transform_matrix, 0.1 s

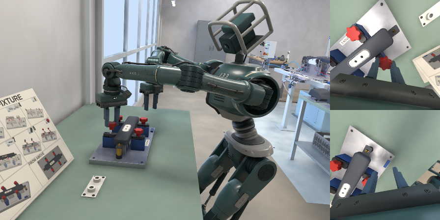R 410 -96 140, 0 -1 -100, -85 -52 0, 43. L 599 115 132, 0 1 -100, 91 42 0, 29. Base. Camera 622 1113 482, -22 -94 -28, -98 21 7
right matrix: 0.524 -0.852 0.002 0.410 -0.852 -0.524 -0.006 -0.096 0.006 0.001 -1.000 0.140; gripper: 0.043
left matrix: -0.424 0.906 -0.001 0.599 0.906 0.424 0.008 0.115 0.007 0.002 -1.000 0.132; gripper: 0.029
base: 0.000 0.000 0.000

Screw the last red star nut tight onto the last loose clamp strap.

right matrix: 0.524 -0.852 0.002 0.410 -0.852 -0.524 -0.005 -0.096 0.005 0.001 -1.000 0.140
left matrix: -0.409 0.913 -0.003 0.602 0.913 0.409 0.006 0.096 0.007 0.000 -1.000 0.123; gripper: 0.000
